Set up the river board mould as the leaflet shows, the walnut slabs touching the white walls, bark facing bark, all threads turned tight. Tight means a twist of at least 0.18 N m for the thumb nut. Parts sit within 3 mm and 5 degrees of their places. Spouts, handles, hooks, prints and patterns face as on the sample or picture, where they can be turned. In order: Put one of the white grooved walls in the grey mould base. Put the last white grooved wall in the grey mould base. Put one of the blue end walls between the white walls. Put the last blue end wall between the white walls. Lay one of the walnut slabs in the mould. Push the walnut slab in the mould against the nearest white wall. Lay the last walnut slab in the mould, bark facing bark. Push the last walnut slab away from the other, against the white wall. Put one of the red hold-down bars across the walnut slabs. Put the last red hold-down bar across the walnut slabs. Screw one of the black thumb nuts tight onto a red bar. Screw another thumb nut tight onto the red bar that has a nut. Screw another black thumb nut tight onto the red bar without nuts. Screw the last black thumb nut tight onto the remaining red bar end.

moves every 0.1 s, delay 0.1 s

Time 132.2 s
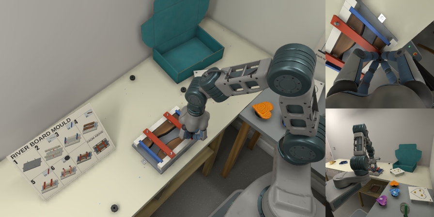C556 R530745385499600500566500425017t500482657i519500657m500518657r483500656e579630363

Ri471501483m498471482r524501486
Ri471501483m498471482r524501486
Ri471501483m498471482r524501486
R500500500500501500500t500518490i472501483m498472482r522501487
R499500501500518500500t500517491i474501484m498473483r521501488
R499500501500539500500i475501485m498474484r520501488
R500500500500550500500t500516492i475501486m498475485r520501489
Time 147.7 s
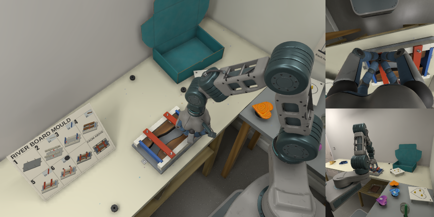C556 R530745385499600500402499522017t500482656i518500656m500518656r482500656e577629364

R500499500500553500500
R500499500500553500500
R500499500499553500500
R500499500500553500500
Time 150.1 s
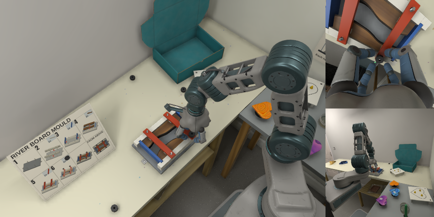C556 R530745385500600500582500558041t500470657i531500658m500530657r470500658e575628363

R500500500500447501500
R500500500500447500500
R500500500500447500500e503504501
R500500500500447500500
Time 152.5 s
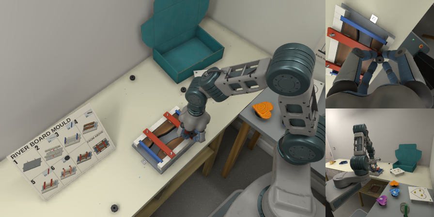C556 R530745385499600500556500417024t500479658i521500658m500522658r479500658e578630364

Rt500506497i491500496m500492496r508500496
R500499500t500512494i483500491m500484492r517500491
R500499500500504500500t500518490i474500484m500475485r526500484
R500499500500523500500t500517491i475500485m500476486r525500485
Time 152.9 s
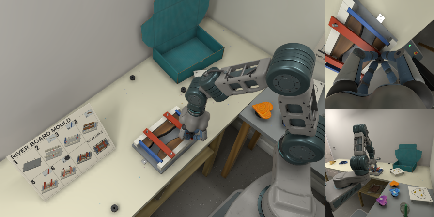C556 R530745385499600499565500424019t500481657i519500657m500519657r481500657e578630364

R500499500500543500500t500517491i473500484m500474485r527500484
R500499500500553500500t500518491i473500483m500473484r528500483
R500498500500555500500i472500483
R500498500500555500500
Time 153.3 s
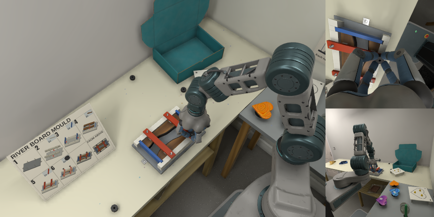C556 R530746385499600500528500404018t500482656i518500657m500519657r482500657e578630364

R500499500500555499500e502501499
R500499500500555499500t500517491i473500484r527500484
R500498500500555500500i474500484m500475485r526500484
R500498500499555500500
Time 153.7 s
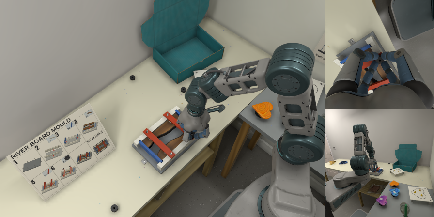C556 R530746385500600500441500420018t500482656i518500657m500519657r482500657e578630364

R499498500499555500500
R499498500500555500500t500516492i474500485r525500485
R499498500500555500500
R500498500500555500500
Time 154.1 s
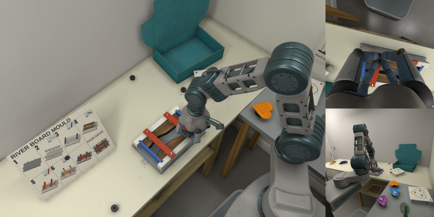C556 R530746385500600500401500488018t500482656i518500657m500519657r482500657e577630364

R500498500500555500500i475500485m500476486
R500498500500555500500r525500486
R500498500500554500500t500515492r524500486
R499498500500550500500m500477487e502501500
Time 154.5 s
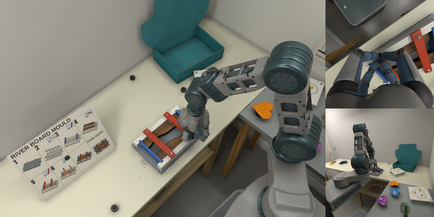C556 R530746385500600500417500556018t500482657i518500657m500519657r482500657e576629364

R500498500500544500500
R500498500500533501500
R500498500500523500500
R500498500500519500500
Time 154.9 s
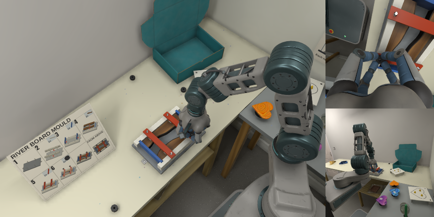C556 R530746385500600500476500597018t500482657i518500657m500519657r482500657e576629364

R500498500500519500500
R500498500500518500500
R500498500500518500500
R500498500500518500500
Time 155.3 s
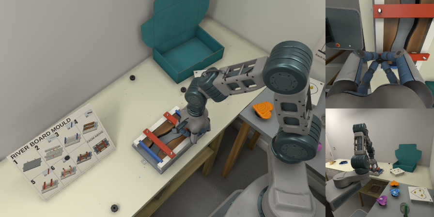C556 R530746385500600500501500600018t500482657i518500657m500519657r482500657e576629364

R500498500500518500500
R500498500500518500500
R500498500500518500500
R500498500500518500500
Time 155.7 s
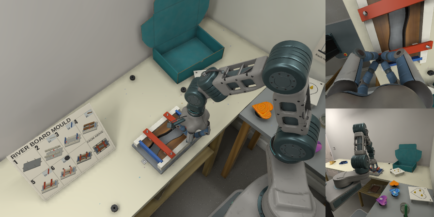C556 R530746385500600500531500595018t500482657i518500657m500519657r482500657e576629364

R500498500500518500500
R500498500500518500500
R500498500500519500500
R500498500500519500500
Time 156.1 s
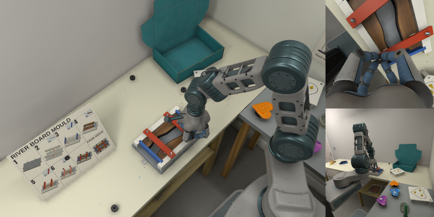C556 R530746385500600500556500583018t500482657i518500657m500519657r482500657e575628364

R500498500500518500500
R500498500500518500500
R500498500500518500500
R500498500500518500500
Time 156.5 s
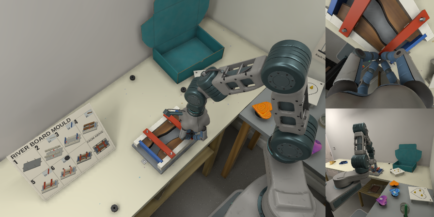C556 R530746385500600499576500565018t500482657i518500657m500519657r482500657e575628364

R500498500500518500500
R500498500501518500500
R500498500501518500500
R500498500500518500500
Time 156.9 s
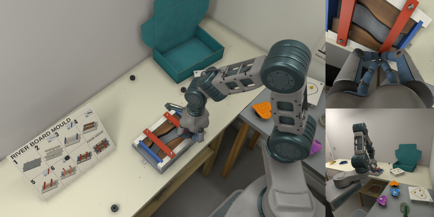C556 R530746385500600500591500542018t500482657i518500657m500519657r482500657e574628364

R500498500500520500500
R500498500500527500500e503501499
R500498500500532500500
R500498500500522500500
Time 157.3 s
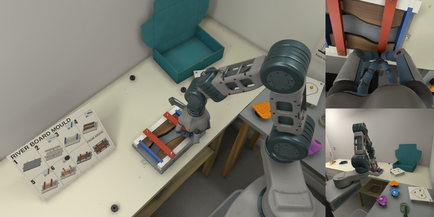C556 R530746385500600500599500510018t500482656i518500657m500519657r482500657e574628363

R500498500500508500500
hold
hold
hold
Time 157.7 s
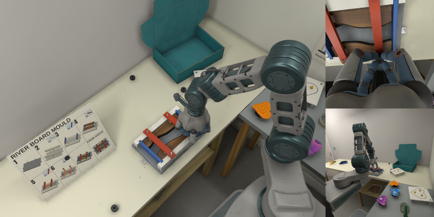C556 R530746385500600500600500490018t500482656i518500657m500519657r482500657e574628363

Ri475499485r525499485
R500496500i475499485r525499485
Ri475499485r525499485
Ri475499485r525499486
Ri475499485r525499486
Rt500515493i475499485r525499486
R500500500i475499486r525499486
Ri475499486r525499486
Ri475499485r525499485
Ri475499485r525499485
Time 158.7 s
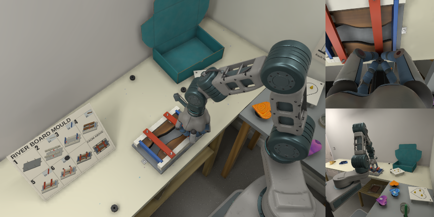C556 R530746385500600500600500491018t500482657i518500657m500519657r482500657e574628363

Rt500513493i478499487m500479488r522499487
R500498500t500506497i490499495m500490495r510499495
R500496500500501500500t500499500i501500500m500501500r499500500
Rt500498500i503500500m500503500r497500500
Rt500496500i504500500m500504500r496500500
Rt500489500i510500500m500510500r490500500
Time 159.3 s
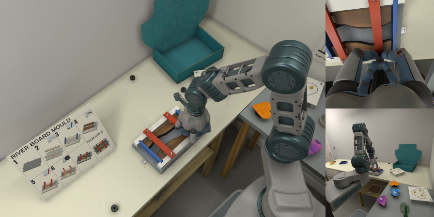C556 R530745385500600500600500490023t500480657i521500657m500522657r479500657e575628363

Rt500490500m500509500
Rm500506500
Rt500498500
hold
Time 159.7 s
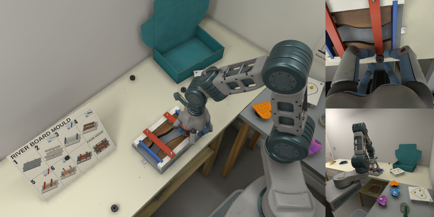C556 R530745385500600500600500490042t500469657i530500658m500530657r470500658e575627363

R500502500
hold
hold
hold
R501500499500479500500
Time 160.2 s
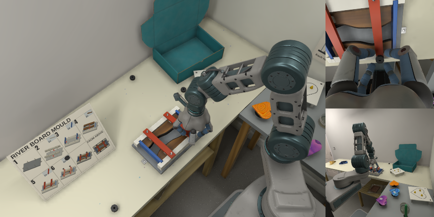C556 R530745385500600500600500490042t500469657i531500658m500530657r469500658e575628363

R500500500500457500500
R500500500500448500500
R500500500500447500500
R500499500500447500500
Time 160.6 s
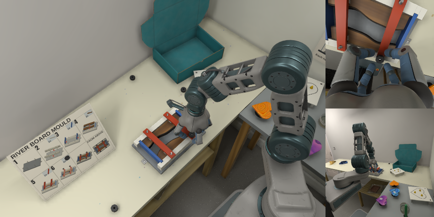C556 R530745385500600500592500539042t500469657i531500658m500530657r469500658e575628363

R500499500500447500500
R500500500500447501500
R500500500500447501500
R500500500500447500500
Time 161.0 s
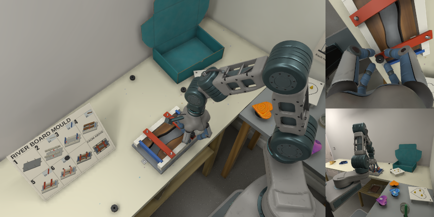C556 R530745385500600500537500593042t500469657i531500658m500530657r469500658e576628363

R500500500500447500500
R500500500500447500500
R500500500501447500500e503504500
R500500500501447500500
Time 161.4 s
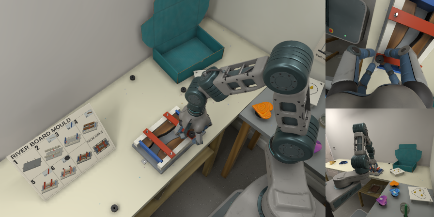C556 R530745385499600499470500595042t500469657i531500658m500530657r469500658e576628364

R501500500500447500500
R500500500500447500500
R500500500500447500500
R500499500500447500500
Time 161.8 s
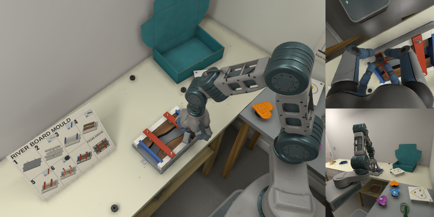C556 R530745385500600500407500537042t500469657i531500658m500530657r469500658e577629364

R500499500500447500500
R499500500500447500500
R500500500500447500500
R500500500501447500500
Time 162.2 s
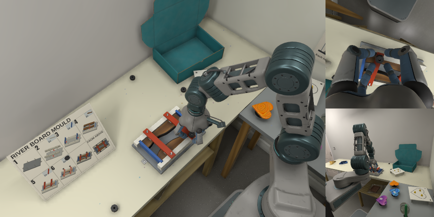C556 R530745385500600499408499461042t500469657i531500658m500530657r469500658e577630364

R500500500501447500500
R500500500500447500500
R500500500500447500500
R501500500500448500500e505503499
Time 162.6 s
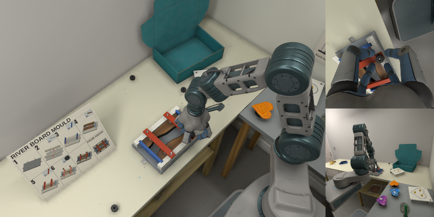C556 R530745385500600500463500407042t500469657i531500658m500530657r469500658e577630364

R500500500500447500500t500505500i494500500m500495500r506500500
R500499500500447501500t500511500i488500500m500489500r512500500
R499500500500451501500t500511500m500489500r512500500
R500500500500469500500t500502499i495500498m500496499r505500498
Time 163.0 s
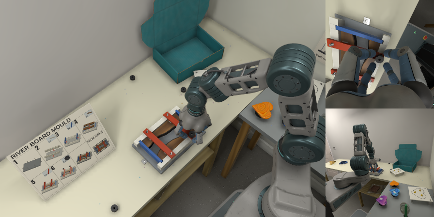C556 R530745385500600500530500405037t500472657i528500658m500528657r472500658e578631364

R500500500500488500500t500508496i486500493m500487494r514500493
R500500500t500514492i477500487m500478488r522500487
Rt500513494i479500489m500481490r520500489
Rt500510495i481500490m500483491r518500490
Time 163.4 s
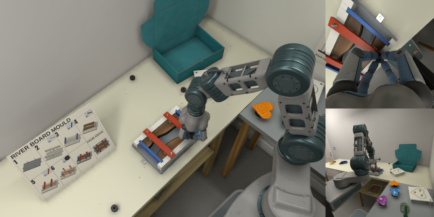C556 R530745385500600499564500423018t500481655i519500656m500518656r482500656e578631364

Rr518500490
R500499500t500510495i480500489
Rt500511495m500482490r519500489
Ri479500489r520500489
Ri479500488m500481489
Rt500512494i478500488r521500488
Ri478500487m500480489
R499499500500509500500i477500486m500479488r522500487
R499499500500524500500t500513493i476500486r523500487
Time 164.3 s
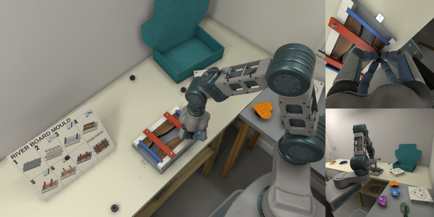C556 R530745385500600499563500423018t500481655i519500656m500518655r482500656e579631364

R500499500500535500500m500478487
R500499501500539500500t500515492i473500483m500476485r525500484
R500499500500539500500i473500484r525500485
R500499500500539500500
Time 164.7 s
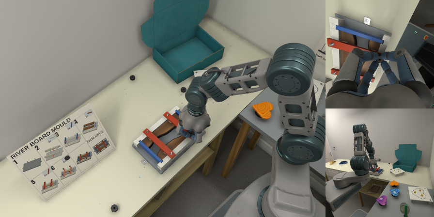C556 R530745385499600499523500403017t500482655i518500656m500518655r482500656e578630364

R500499500500539499500
R500499500500539499500
R500499500500539500500
R500499500500539500500
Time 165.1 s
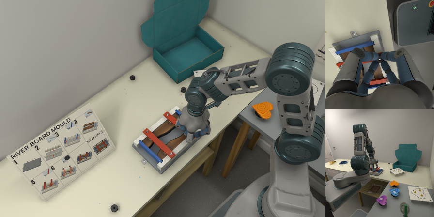C556 R530745385500600500467500406016t500482655i518500656m500517655r482500656e578630364

R500499500500539500500e502502500
R500499500500539500500
R500499500500538500500
R500499500499538500500t500512494i476500485m500479488r523500486
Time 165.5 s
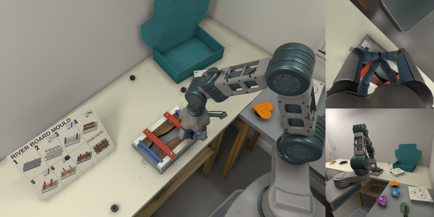C556 R530745385500600500425500434016t500482655i518500656m500517655r482500656e578630363

R500499500499539500500t500511495i477500487m500480489r522500488
R500499500500539500500t500510495i479500488m500482490r520500489
R500499500500539500500t500507497i484500491m500487493r515500492
R500499500500539500500
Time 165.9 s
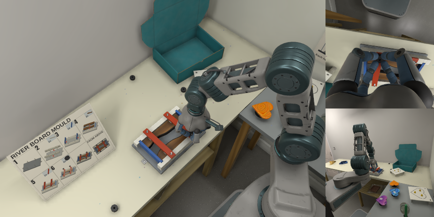C556 R530745385500600500400500492017t500482655i518500656m500517655r482500656e577630364

R500499500500540500500
R500499500500540500500
R500499500500539500500
R500499500499539500500
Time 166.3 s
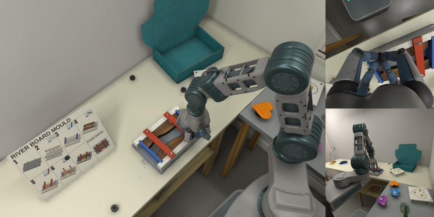C556 R530745385500600500412500548018t500481656i519500656m500518656r482500656e577629363

R500499500499540500500
R500500500500540500500
R500500499500534500500e503500499
R500499499500524500500
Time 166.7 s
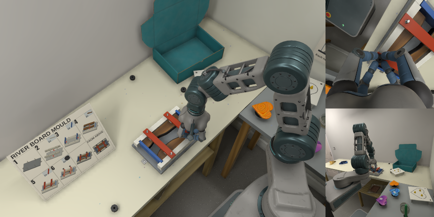C556 R530745385500600500452500588018t500481656i519500656m500518656r482500656e576629364

R500500500500517500500
R500500500500493500500t500505498i487500494m500491496r511500495
Rt500501500i494500497m500497499r505500498
hold
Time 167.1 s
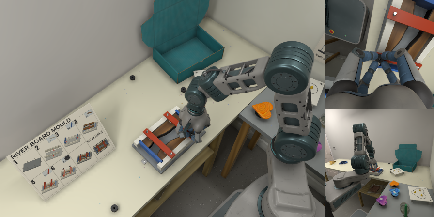C556 R530745385500600500467500594018t500481656i519500656m500518656r481500656e577629364

Rm500497499
hold
R500500500500505500500
R500500500500511500500
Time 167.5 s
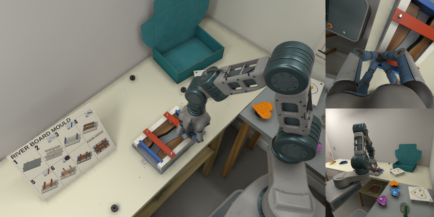C556 R530745385500600500463500593020t500480657i520500657m500519656r481500657e577629364

R500501500500511500500
R500501500500507500500
hold
hold
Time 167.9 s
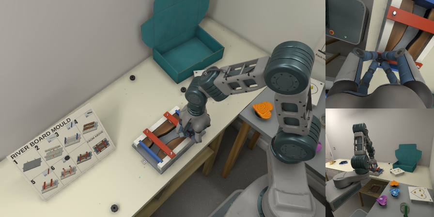C556 R530745386500600500474500597021t500480657i520500657m500519656r481500657e577629364

R500500500500507500500
R500501500500512500500
R500501500500510500500
hold
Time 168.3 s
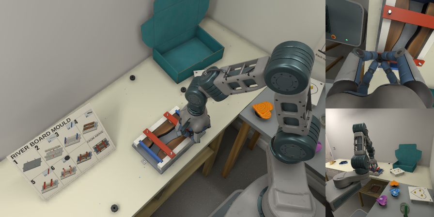C556 R530745385500600500483500598020t500480657i520500656m500519656r481500657e577629364

hold
R500501500500508500500
R500501500500514500500
R500500500500511500500i495500498
